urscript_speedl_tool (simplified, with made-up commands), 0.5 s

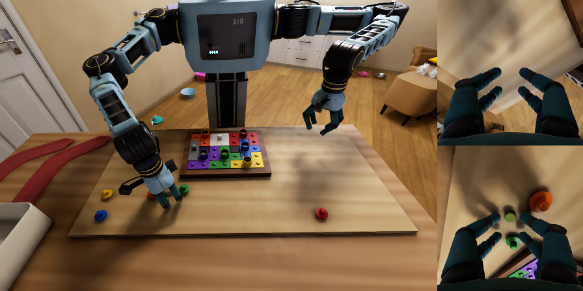R -160 490 328, 12 99 8, -53 -1 85, 30, tips 19 -23 131, 19 23 131, -19 23 131, -19 -23 131. L 315 404 526, 3 100 3, -73 0 68, 28, tips 19 22 131, 19 -22 131, -19 -22 131, -19 22 131. Base. Camera 522, -3 67 74, 100 4 0

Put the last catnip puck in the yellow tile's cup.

right: speedl(in_tool([0.000, 0.000, 0.000, 0.00, 0.00, 0.00]), a=5)
right: rq_move(209)
right: set_thumb([0.000, 0.011, 0.000])
right: set_index([0.000, -0.010, 0.000])
right: set_middle([0.000, -0.009, 0.000])
right: set_ring([0.000, 0.009, 0.000])
left: speedl(in_tool([0.000, 0.000, 0.000, 0.00, 0.00, 0.00]), a=5)
left: rq_move(191)
left: set_thumb([0.000, 0.000, 0.000])
left: set_index([0.000, 0.000, 0.000])
left: set_middle([0.000, 0.000, 0.000])
left: set_ring([0.000, 0.000, 0.000])
set_base([0.000, 0.000, 0.000])
